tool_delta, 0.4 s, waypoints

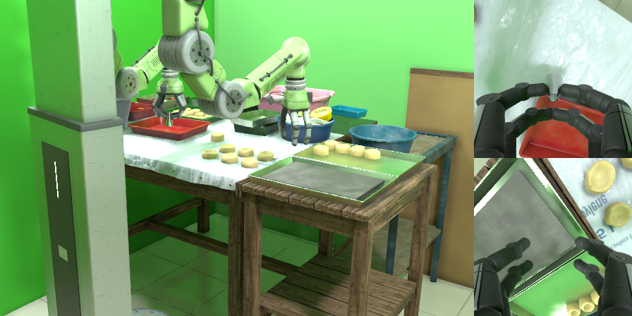R 178 417 1638, 4 100 5, -29 -4 96, 62, tips 18 -39 146, 18 39 146, -18 39 146, -18 -39 146. L -233 434 1961, 0 100 0, -98 0 19, 13, tips 18 15 131, 18 -14 131, -18 -6 131, -18 5 131. Base. Camera 530, 0 28 96, 100 -1 0

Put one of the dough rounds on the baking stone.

R523586528504502559501t500500500i500500500m500500500r500500500 L500500500500500500487t500492496i500512494m500511494r500489493 B500500500
